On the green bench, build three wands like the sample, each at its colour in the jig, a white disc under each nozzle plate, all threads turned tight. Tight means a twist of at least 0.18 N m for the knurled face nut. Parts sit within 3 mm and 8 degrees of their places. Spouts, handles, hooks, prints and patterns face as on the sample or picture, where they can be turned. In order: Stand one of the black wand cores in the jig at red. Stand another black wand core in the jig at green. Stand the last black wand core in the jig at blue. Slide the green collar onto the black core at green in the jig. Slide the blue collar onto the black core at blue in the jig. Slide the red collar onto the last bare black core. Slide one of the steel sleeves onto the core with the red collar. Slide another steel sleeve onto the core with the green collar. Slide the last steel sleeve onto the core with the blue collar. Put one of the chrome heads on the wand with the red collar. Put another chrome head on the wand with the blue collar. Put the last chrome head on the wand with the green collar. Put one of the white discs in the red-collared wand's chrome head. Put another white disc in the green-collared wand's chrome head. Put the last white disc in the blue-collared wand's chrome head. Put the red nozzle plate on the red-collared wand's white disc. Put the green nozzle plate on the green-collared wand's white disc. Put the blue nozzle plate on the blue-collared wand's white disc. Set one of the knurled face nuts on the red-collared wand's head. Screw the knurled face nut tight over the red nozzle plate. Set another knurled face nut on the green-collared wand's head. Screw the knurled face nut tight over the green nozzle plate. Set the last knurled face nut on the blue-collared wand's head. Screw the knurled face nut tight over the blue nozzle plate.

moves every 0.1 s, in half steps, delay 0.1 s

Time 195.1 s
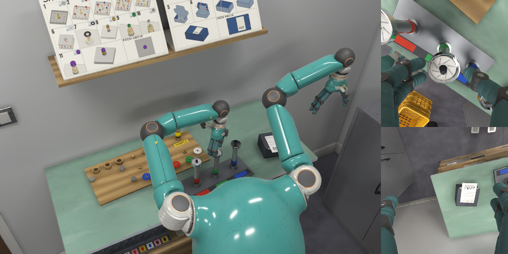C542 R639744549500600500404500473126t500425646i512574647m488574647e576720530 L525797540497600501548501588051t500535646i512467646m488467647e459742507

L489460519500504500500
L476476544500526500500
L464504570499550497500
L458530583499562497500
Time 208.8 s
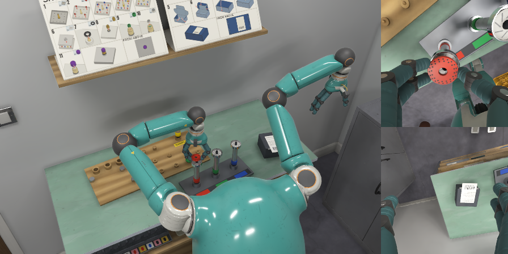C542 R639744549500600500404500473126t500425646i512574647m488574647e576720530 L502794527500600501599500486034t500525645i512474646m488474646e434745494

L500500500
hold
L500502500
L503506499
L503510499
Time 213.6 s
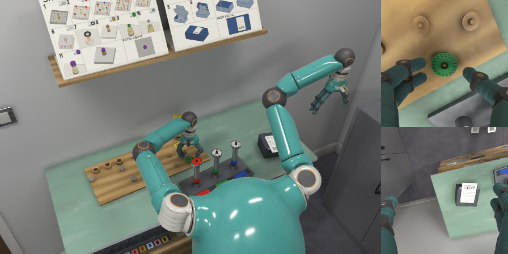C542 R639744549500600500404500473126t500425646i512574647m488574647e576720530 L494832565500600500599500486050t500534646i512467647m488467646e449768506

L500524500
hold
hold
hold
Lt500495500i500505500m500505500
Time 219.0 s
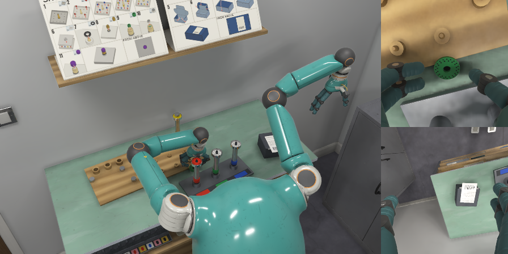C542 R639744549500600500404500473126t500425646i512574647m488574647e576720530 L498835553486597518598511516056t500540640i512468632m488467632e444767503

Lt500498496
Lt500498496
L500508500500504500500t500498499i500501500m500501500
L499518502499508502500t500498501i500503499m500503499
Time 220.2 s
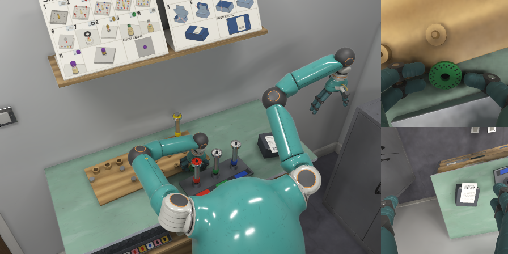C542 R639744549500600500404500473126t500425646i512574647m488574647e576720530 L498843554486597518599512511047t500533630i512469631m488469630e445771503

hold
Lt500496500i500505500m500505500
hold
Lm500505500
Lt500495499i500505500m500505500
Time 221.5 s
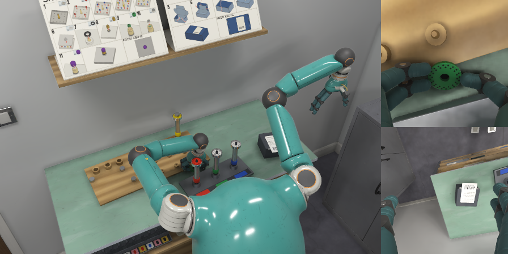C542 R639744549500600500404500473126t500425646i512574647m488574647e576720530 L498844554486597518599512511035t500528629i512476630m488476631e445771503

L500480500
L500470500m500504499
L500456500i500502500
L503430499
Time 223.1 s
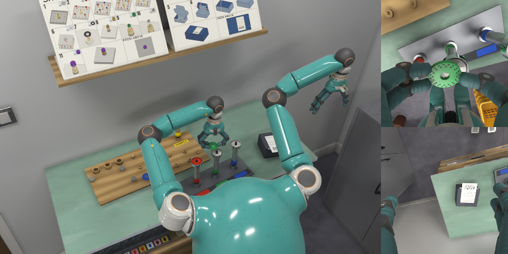C542 R639744549500600500404500473126t500425646i512574647m488574647e576720530 L520794542499600498600501509033t500527630i512477630m488476631e457748508

hold
L500500500
hold
L499502502497502497500
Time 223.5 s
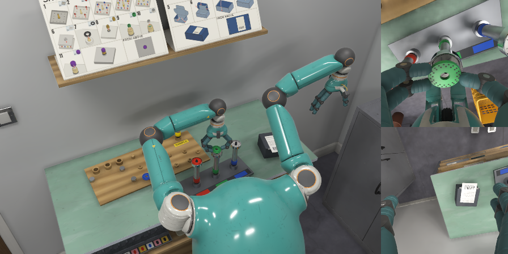C542 R639744549500600500404500473126t500425646i512574647m488574647e576720530 L524797540502600495599499510033t500527630i512477630m488476631e458750508

L499504504488502485500
L499506504484500479500
L499508504486498484500
L501510503
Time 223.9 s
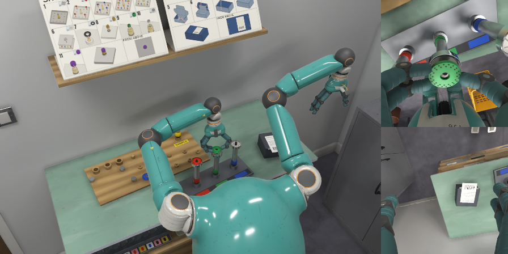C542 R639744549500600500404500473126t500425646i512574647m488574647e576720530 L524798540510599488599491510033t500527630i512477630m488476631e456753508

L502510501498500499500
L500510500
L500498500
hold
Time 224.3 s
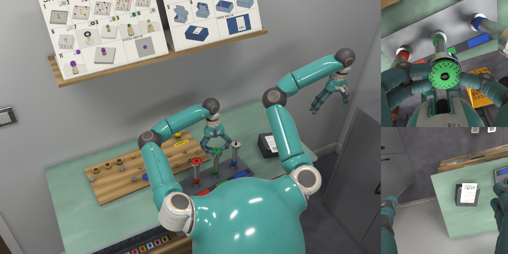C542 R639744549500600500404500473126t500425646i512574647m488574647e576720530 L525800540513598485599489511033t500527630i512477630m488477630e456755508

hold
hold
hold
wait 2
L500504500
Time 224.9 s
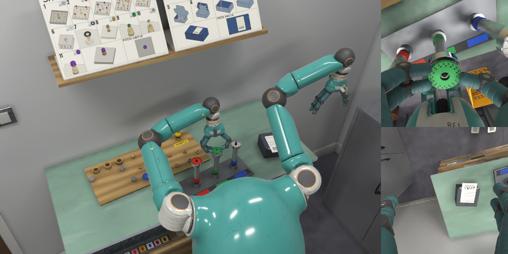C542 R639744549500600500404500473126t500425646i512574647m488574647e576720530 L525799540513598485599489511033t500527630i512477630m488477630e456755508

L500506500
L500506500
L500504500
hold
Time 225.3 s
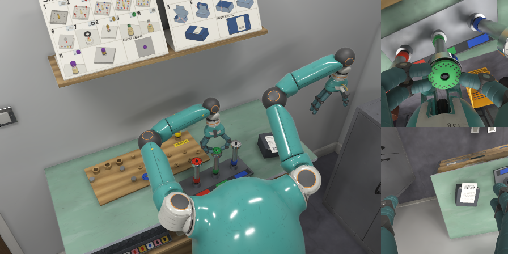C542 R639744549500600500404500473126t500425646i512574647m488574647e576720530 L525800540513598485599489511033t500527630i512477630m488477630e456755508

hold
hold
Lt500498499i500501500m500501500
Lt500499500i500501500m500501500
Lt500501500i500499500m500499500
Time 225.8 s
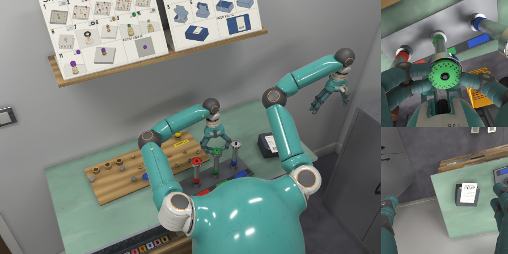C542 R639744549500600500404500473126t500425646i512574647m488574647e576720530 L525800540513598485599489511033t500527630i512476631m488477631e456755508

Lt500503500i500497500m500497500
Lt500505500i500495500m500496500
Lt500506500i500493500m500493500
Lt500503500
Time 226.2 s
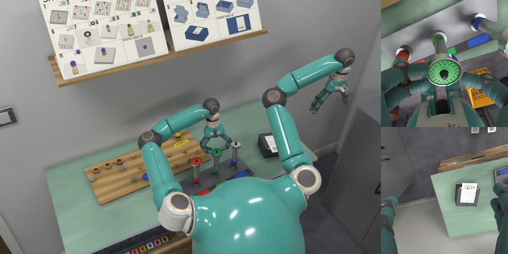C542 R639744549500600500404500473126t500425646i512574647m488574647e576720530 L525800540513598485599489511040t500531630i512473631m488474631e456755508

hold
L500494500
L500480500
L500470500
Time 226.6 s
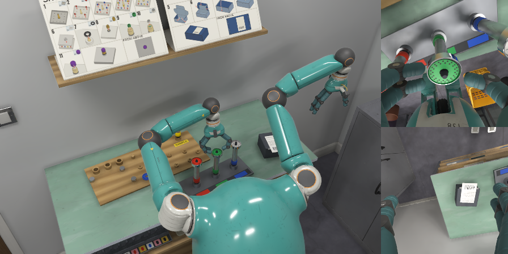C542 R639744549500600500404500473126t500425646i512574647m488574647e576720530 L525800540513598485599489510047t500533630i512469631m488469631e456755508

L500466500
L500472500
L500486500
hold
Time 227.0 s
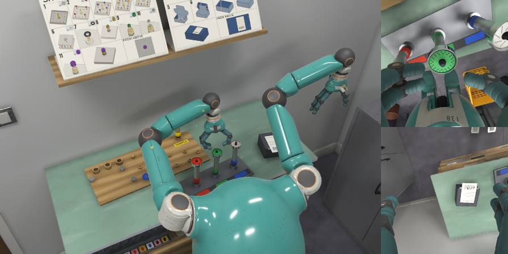C542 R639744549500600500404500473126t500425646i512574647m488574647e576720530 L525793540513598485599489511047t500533630i512469631m488469631e456751508

hold
Lt500501501i500499501m500498501
Lt500509509i500490509m500490509
Lt500520515i500475515m500475515
Lt500534514i500465514m500465514
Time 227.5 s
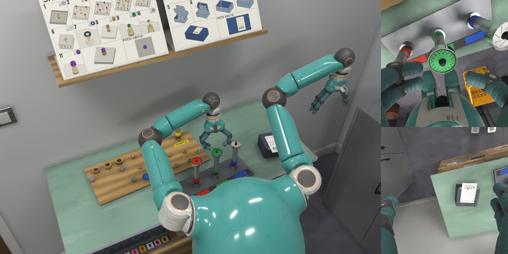C542 R639744549500600500404500473126t500425646i512574647m488574647e576720530 L525793540513598485599489511059t500538636i512462637m488462637e457751508

Lt500531507i500470507m500470507
Lt500521501m500483501
Li500493499m500493499
Lt500503499
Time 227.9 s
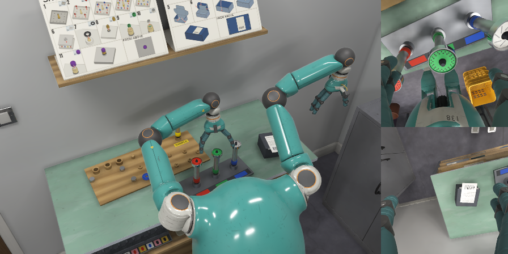C542 R639744549500600500404500473126t500425646i512574647m488574647e576720530 L525793540513598485599489511126t500574646i512427647m488427647e457751508

Li500499500m500499500
L494488500t500493500i500508500m500508500
L479468499t500488500i500512500m500512500
L454462498502492501500t500489500i500511500m500511500
L422484498503474503500t500492499i500511499m500511499
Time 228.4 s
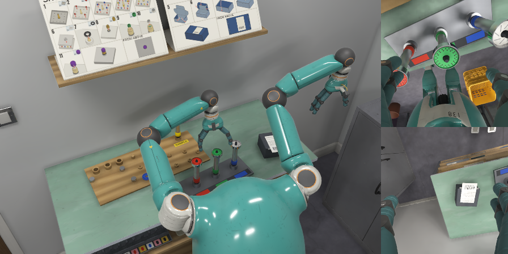C542 R639744549500600500404500473126t500425646i512574647m488574647e576720530 L521788540513598486599489511112t500565646i512436647m488436647e455750507

L400510496502460505500t500494500i500511500m500511500
L395528496504456506500t500495500i500511500m500511500
L398540495504456506500t500494500i500512500m500512500
L404546495504458508500t500493500i500512500m500512500
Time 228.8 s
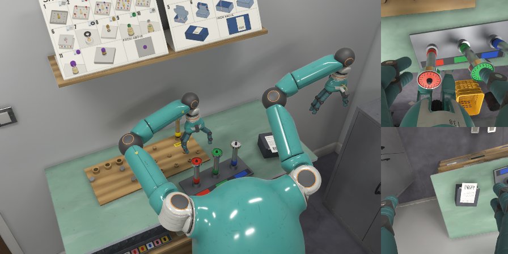C542 R639744549500600500404500473126t500425646i512574647m488574647e576720530 L500791540513599493592491539092t500557646i512449647m488449647e439750499

L403550497502458507500t500492500i500512500m500512500
L405552498502458507500t500492500i500512500m500512500
L408554497502458507500t500491500i500505500m500505500
L410554497502460507500t500491500i500505500m500505500
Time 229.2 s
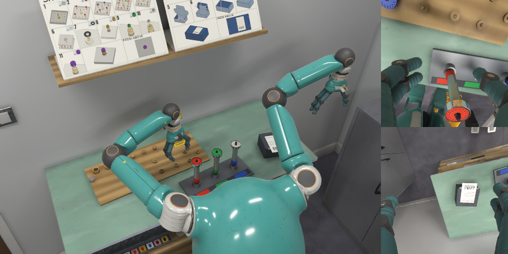C542 R639744549500600500404500473126t500425646i512574647m488574647e576720530 L479802539509600498575494566068t500548646i512463647m488463647e425754487

L410558497501460509500t500491500m500503500
L410560497499460508500t500491500
L412562496500460506500t500498499i500504499m500504499e472512460
L412564496500460506500t500498500i500501500m500501500
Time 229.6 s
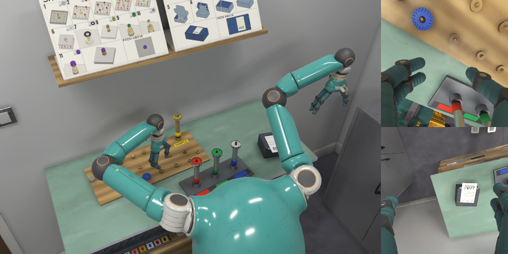C542 R639744549500600500404500473126t500425646i512574647m488574647e576720530 L459815539504600500552498586054t500537646i512466647m488466647e416758477

L422560498500466506500t500497500i500502500m500502500
L437554499500478506500t500492499i500505500m500505500
L460542500501490504500t500498500i500499500m500499500
L481522500
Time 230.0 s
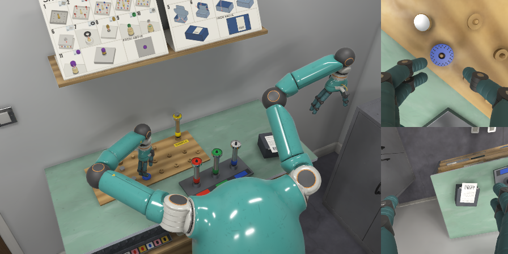C542 R639744549500600500404500473126t500425646i512574647m488574647e576720530 L445827538500600500533499594048t500534646i512469646m488469647e412761471

L496504501500500500500
L500498500
hold
L502508501
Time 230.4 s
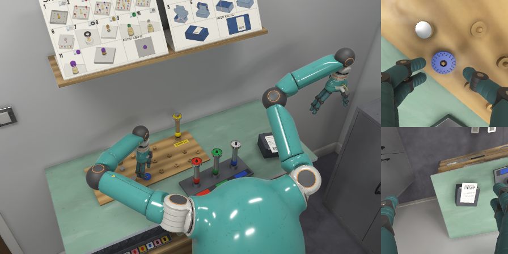C542 R639744549500600500404500473126t500425646i512574647m488574647e576720530 L442829538500600500532500595050t500534646i512467646m488467646e412763470

L503524499
L503536499
L502538501
L500530500
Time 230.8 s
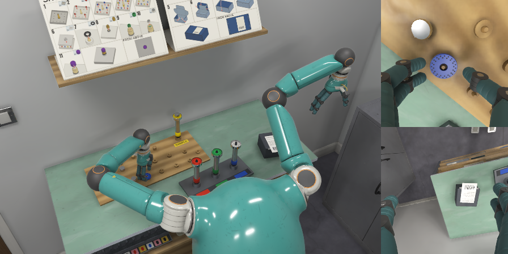C542 R639744549500600500404500473126t500425646i512574647m488574647e576720530 L443835538500600500532500595050t500534646i512467646m488467646e412765471

L500514500
hold
L500500500
hold
Lt500495500i500505500m500505500
hold
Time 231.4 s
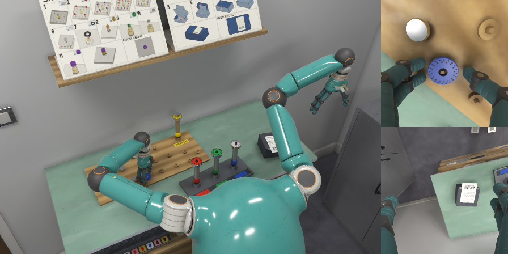C542 R639744549500600500404500473126t500425646i512574647m488574647e576720530 L443838538500600500532500595050t500534646i512467646m488467646e412766471

Lt500495500m500505500
Lt500494500i500505500m500505500
Lt500494500i500505500m500505500
Lt500494500i500505500m500505500
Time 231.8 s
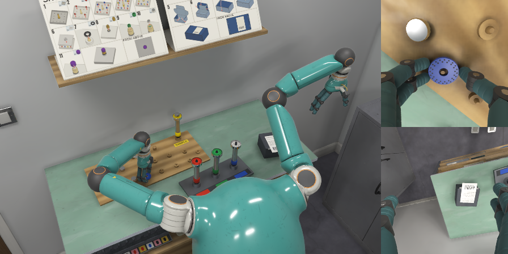C542 R639744549500600500404500473126t500425646i512574647m488574647e576720530 L443838538500600500532500595038t500528646i512473646m488473647e412766471

Lt500498499i500501500m500501500
Lt500495498i500502499m500503499
Lt500492497i500505498m500506498
Lt500490497i500507498m500508498
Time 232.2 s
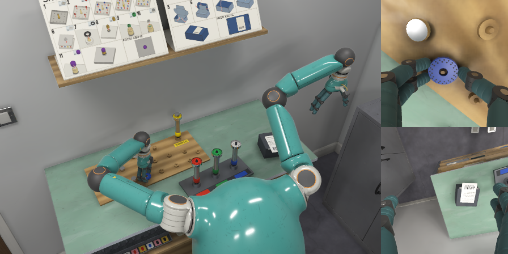C542 R639744549500600500404500473126t500425646i512574647m488574647e576720530 L443838538500600500532500595036t500526645i512474646m488473647e412766471

L500492500
L500476500
L510456502
L528434504
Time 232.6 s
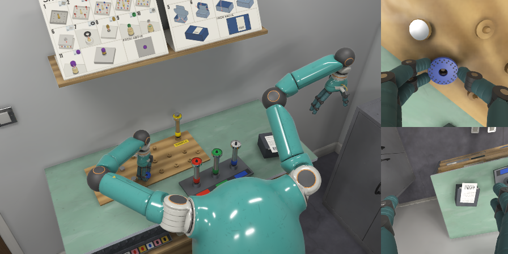C542 R639744549500600500404500473126t500425646i512574647m488574647e576720530 L443834538500600500532500595035t500526645i512474646m488473647e412765471

L548424509
L566426511
L578430513e527470542
L584436513e534472546
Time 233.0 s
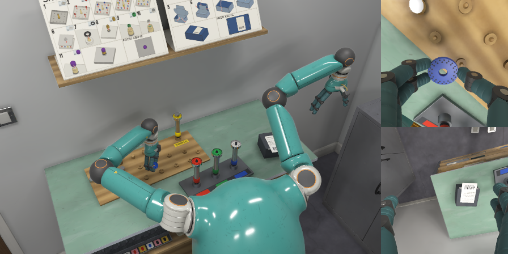C542 R639744549500600500404500473126t500425646i512574647m488574647e576720530 L454818540500600501532499595035t500526645i512474646m488473647e414760475

L590442515e541476551
L592448516
L595452515
L595454515
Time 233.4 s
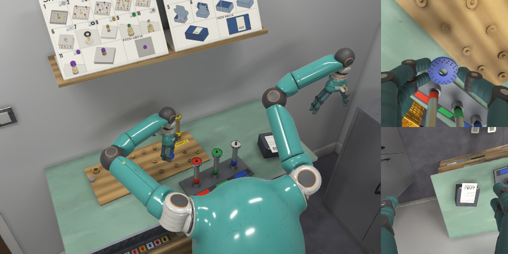C542 R639744549500600500404500473126t500425646i512574647m488574647e576720530 L474806543500600500532500595035t500526645i512474646m488473647e423754486

L596456516
L598460516
L600462517
L601464515
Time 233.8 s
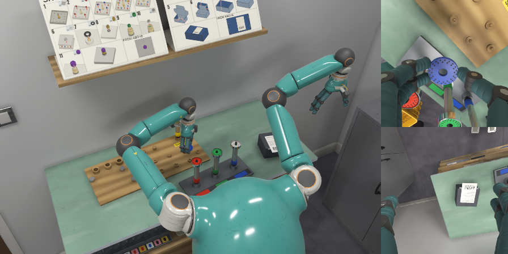C542 R639744549500600500404500473126t500425646i512574647m488574647e576720530 L495797546500600500532500595035t500525645i512474646m488474647e437750497

L601468515
L603472516
L602478518
L604480518
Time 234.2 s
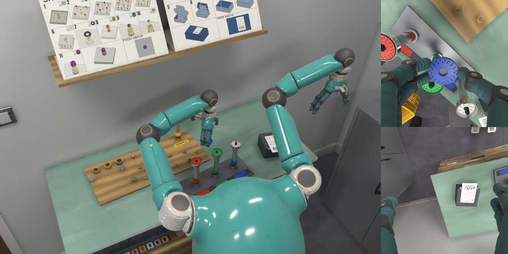C542 R639744549500600500404500473126t500425646i512574647m488574647e576720530 L518790550500600500532500595034t500525645i512474646m488474647e455746506

L605488516
L605500516
L593516514
L566536511
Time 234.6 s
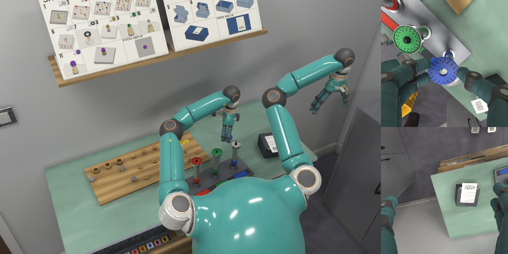C542 R639744549500600500404500473126t500425646i512574647m488574647e576720530 L538788553500600500532500595034t500525645i512474646m488474647e477743511

L536538507
L514522503
hold
hold
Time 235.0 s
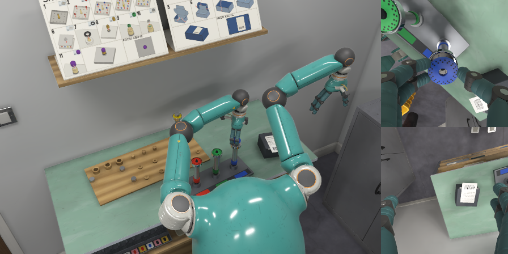C542 R639744549500600500404500473126t500425646i512574647m488574647e576720530 L548795554500600500532500595034t500525645i512474646m488474647e487746512

hold
L498502499
L497506501499500497500
L499508502497500497500
L499508502
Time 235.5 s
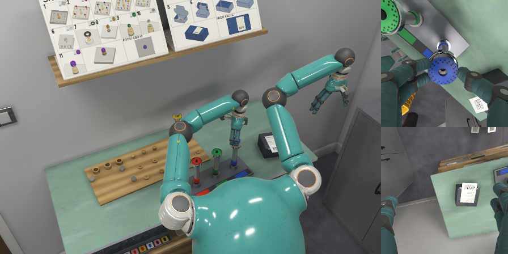C542 R639744549500600500404500473126t500425646i512574647m488574647e576720530 L547795554501600500532500595034t500525645i512474646m488474647e486747512

L500510500
L500512500
L500508500
L500504500
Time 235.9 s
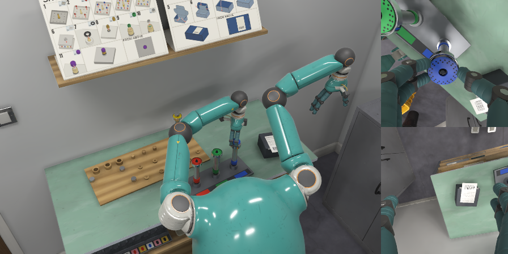C542 R639744549500600500404500473126t500425646i512574647m488574647e576720530 L547797554501600499532501595034t500525645i512474646m488474647e486748512

L500500500
hold
hold
hold
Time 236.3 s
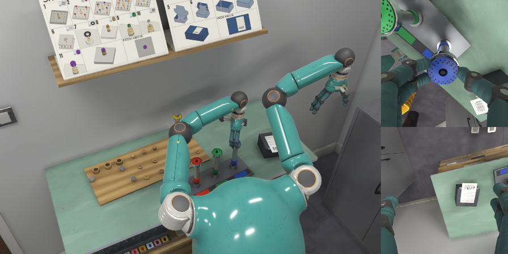C542 R639744549500600500404500473126t500425646i512574647m488574647e576720530 L547797554501600499532501595034t500525645i512474646m488474647e486748512

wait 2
Lt500495499i500504499m500505499
Lt500498500i500501500m500502500
Lt500501500i500499500m500499500
Lt500502500i500498500m500498500
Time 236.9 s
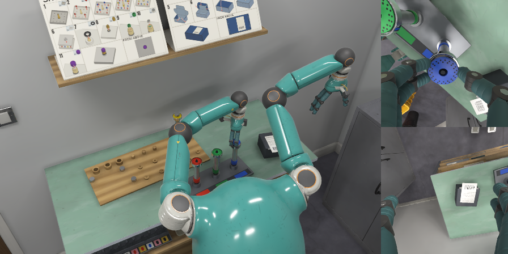C542 R639744549500600500404500473126t500425646i512574647m488574647e576720530 L547797554501600499532501595036t500526646i512474646m488473647e486748512

Lt500503500i500496500m500496500
Lt500505500i500495500m500495500
Lt500506500i500495500m500495500
Lm500497500
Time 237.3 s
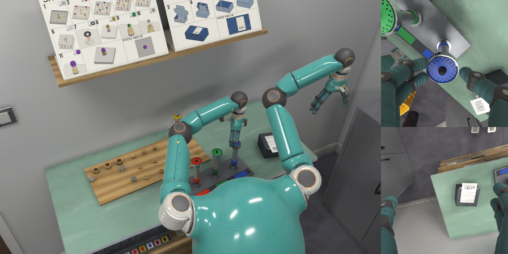C542 R639744549500600500404500473126t500425646i512574647m488574647e576720530 L547797554501600499532501595044t500530646i512470646m488469647e486748512

hold
hold
L498494499t500501500
L490470498
L474450497
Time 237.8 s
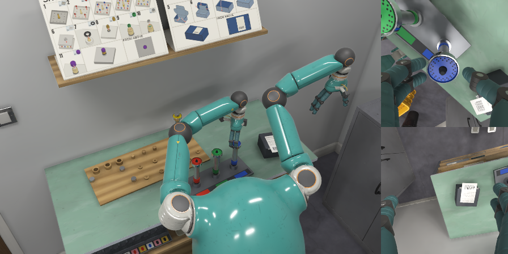C542 R639744549500600500404500473126t500425646i512574647m488574647e576720530 L547797554501600499532501595050t500534646i512467646m488467647e486748512

L438456490
L408476484
L392496482499498502500
L390508482
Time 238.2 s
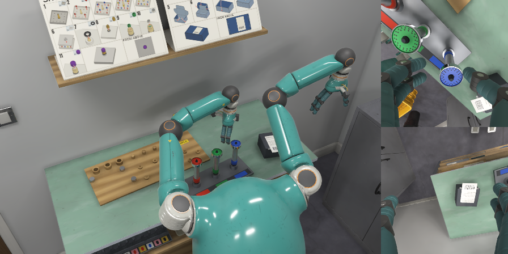C542 R639744549500600500404500473126t500425646i512574647m488574647e576720530 L538789553501600499532500595050t500534645i512467646m488467647e474744511

L394516481
L396520482
L393526483
L393530483
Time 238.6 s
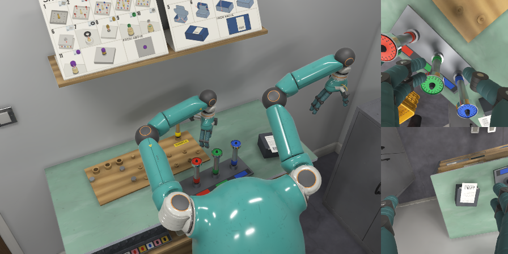C542 R639744549500600500404500473126t500425646i512574647m488574647e576720530 L511791549501600499531500595050t500534645i512467646m488467647e452747505

L394532481
L396532482
L398534482
L398536482
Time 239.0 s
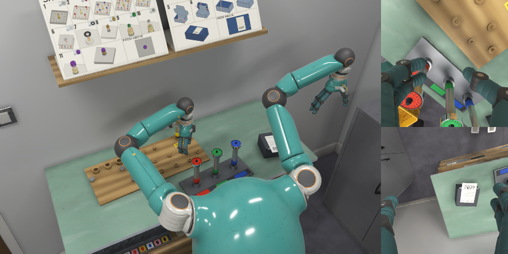C542 R639744549500600500404500473126t500425646i512574647m488574647e576720530 L488798545501600499531500595050t500534645i512467646m488467647e433751495

L398538482502500501500
L400540483
L400542483
L399544485
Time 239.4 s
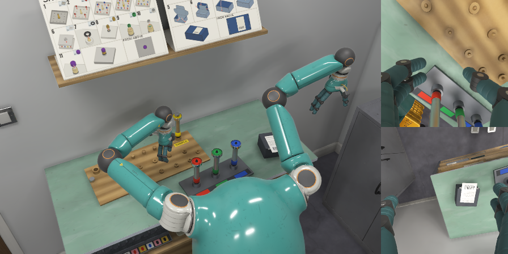C542 R639744549500600500404500473126t500425646i512574647m488574647e576720530 L466806541501600500531500595050t500534645i512467646m488467647e420755482

L400548483
L404550484
L405552485
L412554485
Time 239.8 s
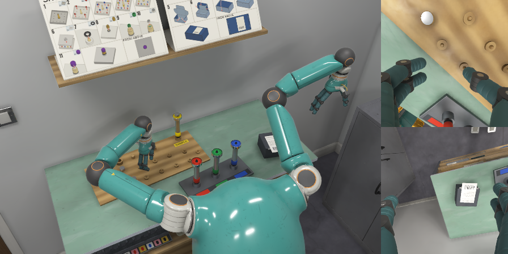C542 R639744549500600500404500473126t500425646i512574647m488574647e576720530 L444817538501600500531500595050t500534645i512467646m488467647e412759470

L430556488
L450550491
L476528496
hold
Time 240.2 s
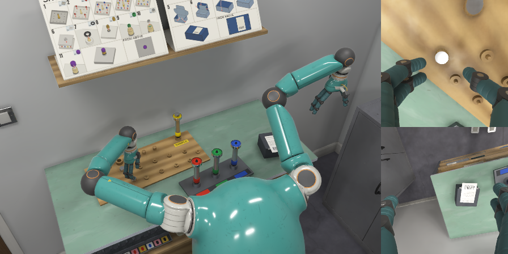C542 R639744549500600500404500473126t500425646i512574647m488574647e576720530 L428828535501600500531500595050t500534645i512467646m488467647e408762463

hold
hold
hold
L502516501t500495500i500504500m500505500e501498503
L502534501
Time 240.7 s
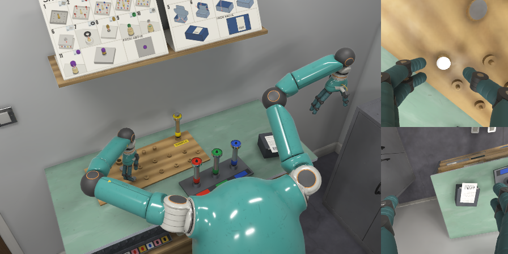C542 R639744549500600500404500473126t500425646i512574647m488574647e576720530 L428829535500600500531500595050t500534645i512467646m488467647e408763463

L500540500t500495500i500504500m500505500
L500536500t500495500i500504500m500505500
L499520502t500496500i500504500m500504500
L500506500t500497500i500504500m500503500
